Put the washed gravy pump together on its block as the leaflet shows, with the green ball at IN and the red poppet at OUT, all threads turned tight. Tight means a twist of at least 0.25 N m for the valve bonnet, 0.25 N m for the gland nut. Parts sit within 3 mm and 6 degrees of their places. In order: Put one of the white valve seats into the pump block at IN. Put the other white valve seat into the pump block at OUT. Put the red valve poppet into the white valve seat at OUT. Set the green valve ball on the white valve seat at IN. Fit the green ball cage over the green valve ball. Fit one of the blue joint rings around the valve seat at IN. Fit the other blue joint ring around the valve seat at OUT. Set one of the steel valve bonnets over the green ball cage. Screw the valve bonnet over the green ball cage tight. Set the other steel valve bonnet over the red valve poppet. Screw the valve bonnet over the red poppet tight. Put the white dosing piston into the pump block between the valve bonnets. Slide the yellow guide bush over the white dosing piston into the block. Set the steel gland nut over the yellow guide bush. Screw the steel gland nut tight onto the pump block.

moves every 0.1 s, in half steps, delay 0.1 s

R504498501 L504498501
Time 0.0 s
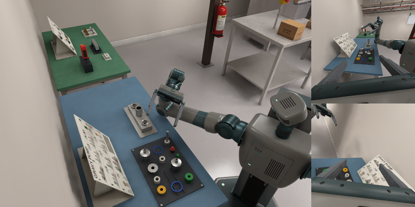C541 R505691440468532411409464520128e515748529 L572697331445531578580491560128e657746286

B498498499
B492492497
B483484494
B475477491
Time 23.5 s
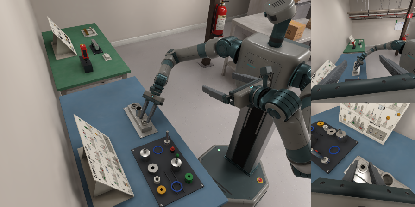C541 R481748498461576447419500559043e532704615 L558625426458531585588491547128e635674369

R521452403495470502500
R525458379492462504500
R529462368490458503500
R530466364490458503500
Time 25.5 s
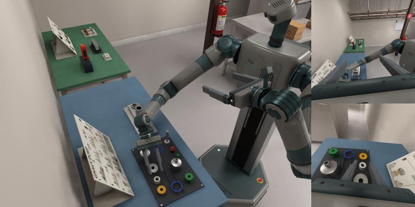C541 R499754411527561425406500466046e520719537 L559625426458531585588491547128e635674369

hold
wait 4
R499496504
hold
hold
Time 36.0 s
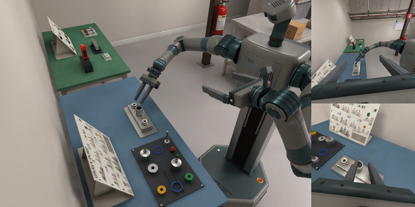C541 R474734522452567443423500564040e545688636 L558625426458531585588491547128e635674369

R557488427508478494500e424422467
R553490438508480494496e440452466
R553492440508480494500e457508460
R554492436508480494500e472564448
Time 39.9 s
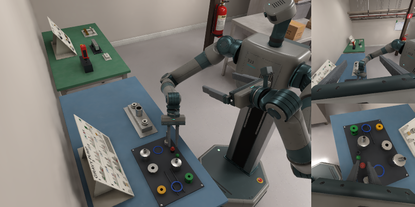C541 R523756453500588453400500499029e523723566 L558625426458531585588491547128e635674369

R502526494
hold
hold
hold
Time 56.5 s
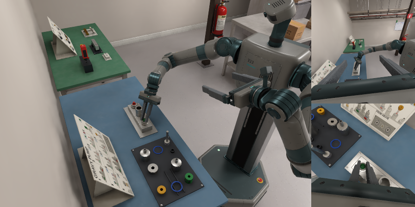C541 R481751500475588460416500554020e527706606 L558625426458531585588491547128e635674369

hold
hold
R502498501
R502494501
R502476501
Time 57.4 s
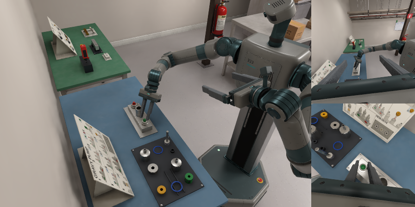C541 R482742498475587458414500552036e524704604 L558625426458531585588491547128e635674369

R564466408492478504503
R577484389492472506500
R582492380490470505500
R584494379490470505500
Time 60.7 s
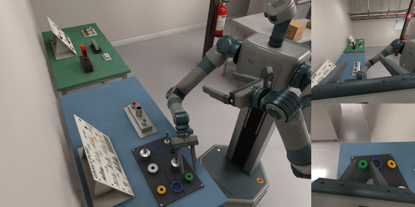C541 R540753412513571431402499480053e532732539 L559625426458531585588491547128e635674369

R505530485
R507538479
R505542480e523514483
R505538487
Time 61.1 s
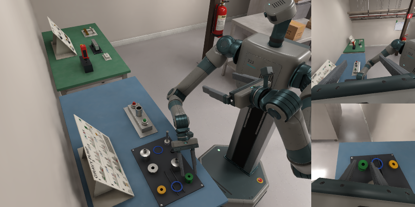C541 R541759409514571431402500480053e534733537 L559625426458531585588491547128e635674369

R503528492500500500500
R501518498
R500510500
hold
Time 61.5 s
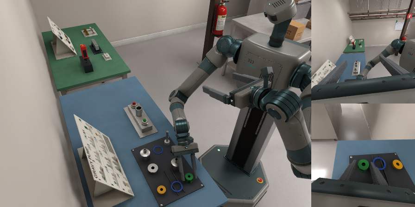C541 R541764407514571431402500480053e536735537 L559625426458531585588491547128e635674369

hold
hold
R501498503500500500460
R501498503500500500460
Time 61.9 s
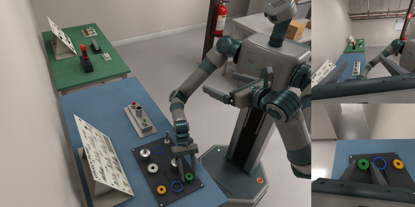C541 R541764407514571431402500480043e536735537 L559625426458531585588491547128e635674369

R501498503500500500460
R501498503500500500490
R501494503500500500490
R501478503500500500490
R501456503
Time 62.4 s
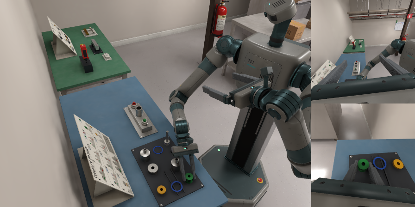C541 R541763407514571431402500480040e536735537 L559625426458531585588491547128e635674369

R497426508500502500500
R490406516500504500500
R477400536500510500500
R463410559500516500500
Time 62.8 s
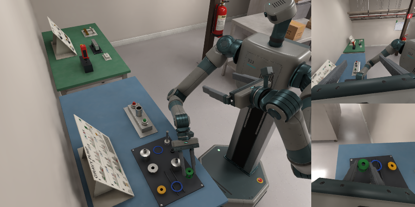C541 R540750410512571431401500483040e532731536 L559625426458531585588491547128e635674369

R448426582500522500500
R436440599500528500500
R431454607500530500500
R428466610500532500500
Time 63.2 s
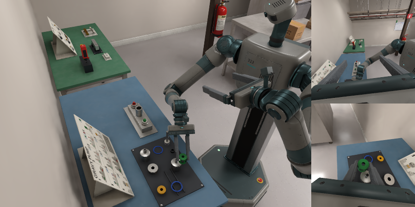C541 R530739425501571430400500498040e527728549 L559625426458531585588491547128e635674369

R426478614500532500500
R426486616500534500500
R425492618500534500500e508494606
R425496618500534500500
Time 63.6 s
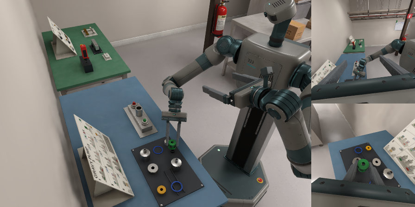C541 R517736444488571431402500517040e526726567 L558625426458531585588491547128e635674369

R423498619500534500500
R423500619500534500500
R423500619500536500500
R425502620502536501500
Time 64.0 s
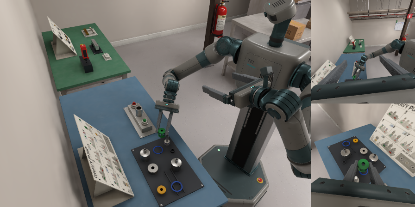C541 R503736465475571434407501537040e529723586 L558625426458531585588491547128e635674369

R426504621501534503500
R427508619501534503500
R428512615500532500500
R434514606500530500500
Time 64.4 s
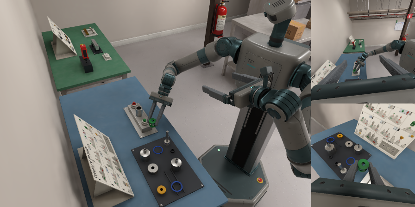C541 R490737485462571441416500554040e534717603 L558625426458531585588491547128e635674369

R443516592500526500500
R455514575501522503500
R469510553501516503500
R482506534502512501500
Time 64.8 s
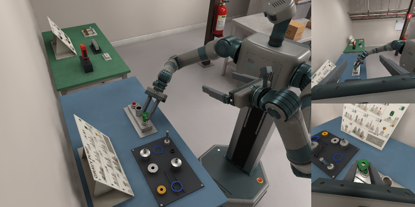C541 R482740499454571446424500565040e538713613 L558625426458531585588491547128e635674369

R492502518
hold
hold
hold
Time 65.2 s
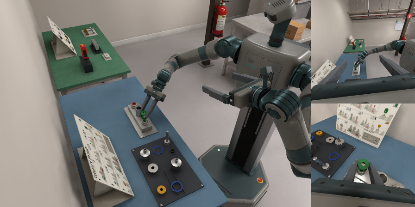C541 R480741501453571448426500567040e539713614 L558625426458531585588491547128e635674369

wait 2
R504498499
hold
R505498498
R504498499e496498499
Re496498499
hold
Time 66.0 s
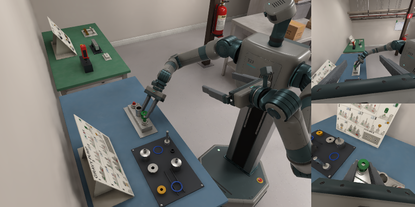C541 R480741501453571448426500567040e538713614 L558625426458531585588491547128e635674369

hold
R504502499
R504508499
R504516499
R504522499
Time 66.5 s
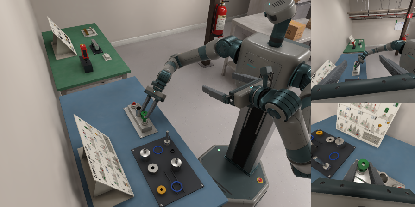C541 R481742501453571448426500567040e539713614 L558625426458531585588491547128e635674369

R504524499
R504526501
R502526501
R502526501
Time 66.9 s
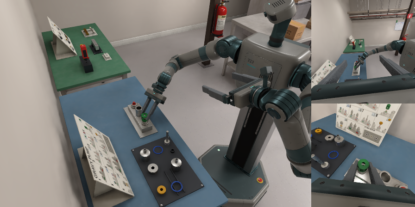C541 R481746501453571448426500567040e541716614 L558625426458531585588491547128e635674369

R503522499
R504518501
hold
hold
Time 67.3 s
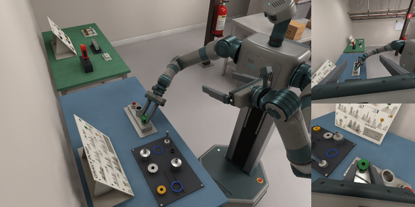C541 R481751501453571448426500567040e543717614 L558625426458531585588491547128e635674369

hold
hold
R503498499500500500512
hold
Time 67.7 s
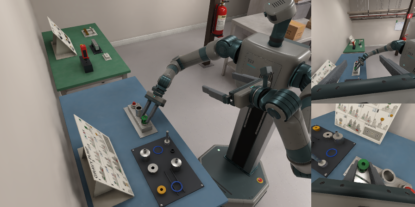C541 R481751501453571448426500567052e543717614 L558625426458531585588491547128e635674369

hold
hold
R502486501
R504464501
R503434499
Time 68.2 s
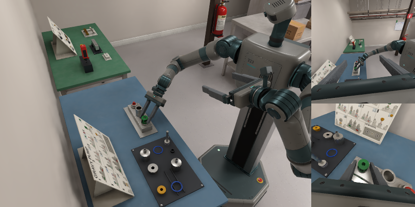C541 R481749501453571448426500567052e542717614 L558625426458531585588491547128e635674369

R505406498e456458498
R512400485503494497503e445454483
R521416465506488494500e434460458
R532446439514478490504e431482425
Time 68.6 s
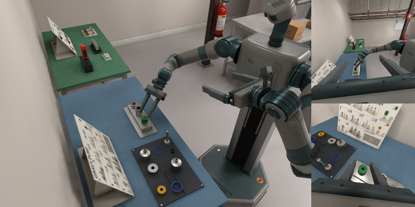C541 R482734498455572448424500565055e534710612 L558625426458531585588491547128e635674369

R544478416520470486500
R552502399523466483504
R556522394525464483500
R556538394526462486504
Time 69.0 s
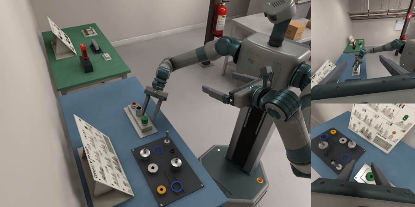C541 R489733483471582451414500551063e523711593 L558625426458531585588491547128e635674369

R554552398528462486500
R553566402527464488503
R549578407527468490500
R543586420522472493500
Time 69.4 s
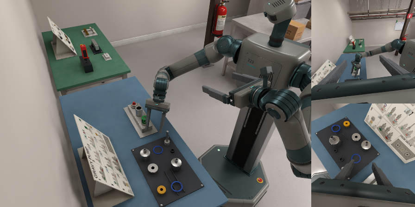C541 R498744466487591461405500531070e518715570 L558625426458531585588491547128e635674369

R534584438517478495500
R522572461511484498500
R513552481
R506532494502496501503
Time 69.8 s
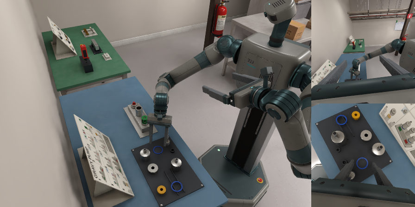C541 R502757457493594468402500521070e519718559 L558625426458531585588491547128e635674369

hold
hold
hold
hold
hold
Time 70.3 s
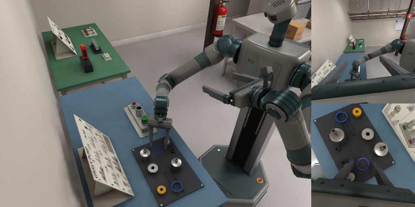C541 R502759457493594468402500520073e520719560 L558625426458531585588491547128e636674369

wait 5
R499508497
R498520493
R497534490
R499540489
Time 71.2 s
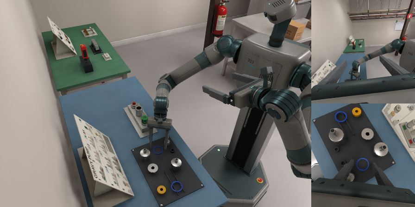C541 R502762456493594468402500520073e520720559 L558625426458531585588491547128e636674369

R501534492
R501524496
hold
R502504501
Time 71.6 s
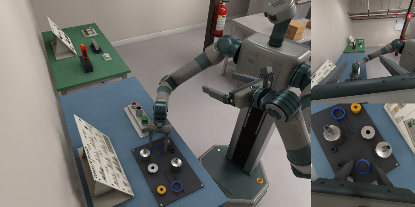C541 R501767455493594468402500520073e522722558 L558625426458531585588491547128e635674369

hold
hold
hold
R502500501500500500460
R502500501500500500460
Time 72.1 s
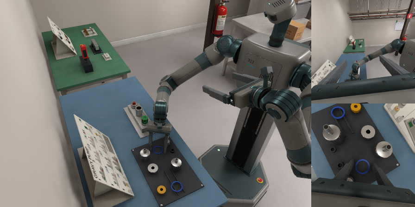C541 R501767455494594468402500520072e522722558 L559625426458531585588491547128e635674369

R500500500500502500460
R500500500500502500490
R501492503500500500490
R501480503500500500490
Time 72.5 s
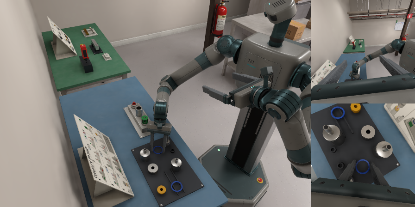C541 R502767455493594468402500521056e522722558 L559625426458531585588491547128e636674369

R497456509e491490497
R492432523499504502500
R483414543500510500500
R473406565500516500500
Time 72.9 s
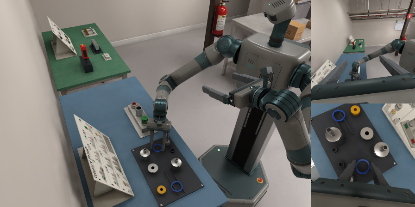C541 R500760457492594467402500522056e520719560 L558625426458531585588491547128e635674369

R464408581500518500500
R460416592500520500500
R455430599501522498500
R453446604503524499500
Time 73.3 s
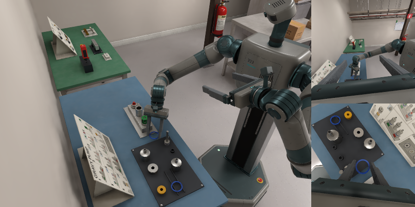C541 R494745470489594468405500532056e516711572 L558625426458531585588491547128e635674369

R453466606503524499500
R453484604502524501500e509474584
R458498598500522500500e515480579
R462506584500518500500e516484569
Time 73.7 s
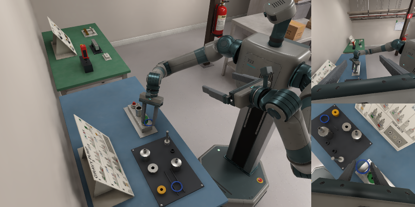C541 R486740488485594471411500545056e517706587 L558625426458531585588491547128e635674369

R471508566500514500500
R480506546502510501500
R488504528502508501500
hold
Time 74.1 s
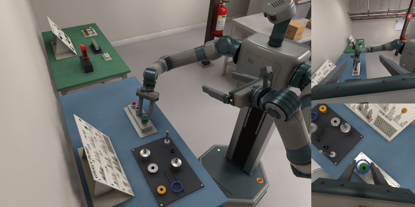C541 R481741499483594472415500553056e519704595 L558625426458531585588491547128e635674369

hold
R504496501499500502500
hold
hold
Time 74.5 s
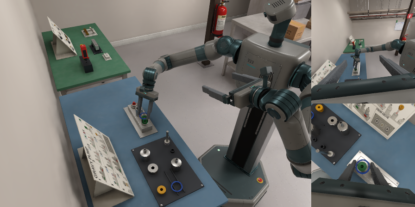C541 R480742500482595472416500554056e519704595 L558625426458531585588491547128e635674369

R502498501
hold
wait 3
R504502499
R504508499
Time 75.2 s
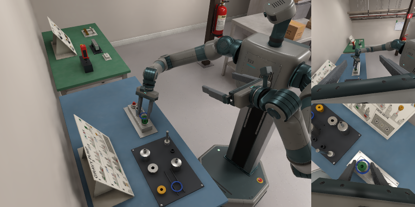C541 R480742500482594472416500554056e519704596 L558625426458531585588491547128e635674369

R504516499
R504524499
R504532501
R504536501
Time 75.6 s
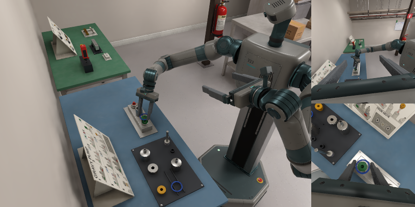C541 R480744500482594472416500554056e520704596 L558625426458531585588491547128e635674369

R504538501
R503538499
R503538499
R503536499
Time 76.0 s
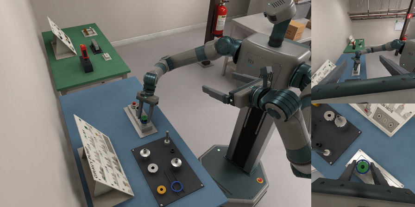C541 R480751500482594472416500554056e522707597 L558625426458531585588491547128e635674369

R502530501
R504524501
hold
hold
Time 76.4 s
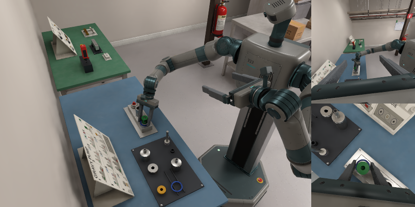C541 R480757500482594472416500554056e523709597 L558625426458531585588491547128e635674369

hold
R503500499500500500513
hold
hold
